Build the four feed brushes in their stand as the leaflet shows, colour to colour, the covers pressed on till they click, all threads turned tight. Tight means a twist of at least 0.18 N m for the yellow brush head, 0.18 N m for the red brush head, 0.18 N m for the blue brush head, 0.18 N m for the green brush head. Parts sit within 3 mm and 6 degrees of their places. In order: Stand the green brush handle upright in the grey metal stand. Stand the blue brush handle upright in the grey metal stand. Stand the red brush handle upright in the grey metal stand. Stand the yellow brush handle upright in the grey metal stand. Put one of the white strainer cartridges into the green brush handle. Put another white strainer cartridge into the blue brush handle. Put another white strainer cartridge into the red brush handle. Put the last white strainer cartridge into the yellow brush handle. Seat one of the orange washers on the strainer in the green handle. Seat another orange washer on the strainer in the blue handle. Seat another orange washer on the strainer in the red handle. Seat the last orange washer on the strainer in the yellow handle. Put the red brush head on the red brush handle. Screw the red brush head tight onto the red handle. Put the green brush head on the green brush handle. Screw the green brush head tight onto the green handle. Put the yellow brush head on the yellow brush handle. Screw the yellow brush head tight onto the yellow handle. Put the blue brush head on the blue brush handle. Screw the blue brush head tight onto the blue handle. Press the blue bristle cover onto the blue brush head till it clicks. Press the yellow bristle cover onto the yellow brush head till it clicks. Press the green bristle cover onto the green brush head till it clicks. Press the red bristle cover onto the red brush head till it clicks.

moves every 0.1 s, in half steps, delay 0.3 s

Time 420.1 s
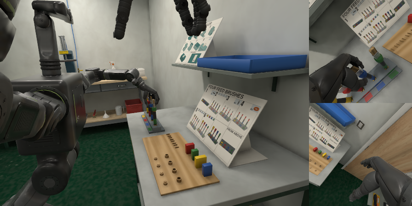C517 R500494316500600500598500520096t515488623i521606624m504606625r487607622l472604602e449510279 L491581509500600500400500499032t517477624i524430626m505430625r491460561l479460555e394531542

hold
Lr500500501l500500502
Ll500500502
L500494500
L500472500
L500446500e500486497
L500426500e503480497
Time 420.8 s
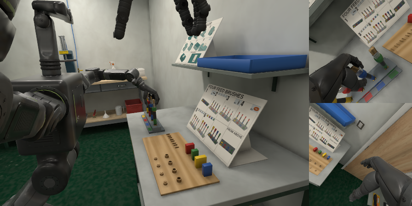C517 R500494316500600500598500520096t515488623i521606624m504606625r487607622l472604602e449510279 L491582509500600500400500499033t515477624i523430626m506430625r490460566l479461559e394531542

L503420497501502501500t500497500i500503500m500503500e510478498
L508424483501506501500t500496499i500503499m500502499e520472497
L515436462501512501500t501487497i500507498m500506498r500500498l500500499
L528458429500520500500t500499500i500501500m500501500r500500501l500500501
L539482401501528501500t500494499i500503500m500503500r500500499l500500499
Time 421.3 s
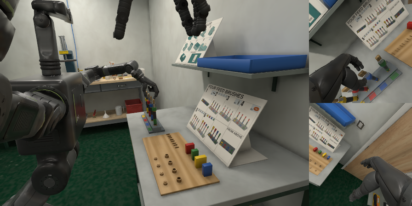C517 R500494316500600500598500520096t515488623i521606624m504606625r487607622l472604602e449510279 L491567509500600500400500500030t515476624i523431626m506431625r490460566l479461559e395528541

L544500386503534500500t499505502i500498501m500498501r500500501l500500501
L545508382503536500500e590458474
L545514385501534499500e592462466
L544520386500534497500e591468461
L543528388500534497500e591480458
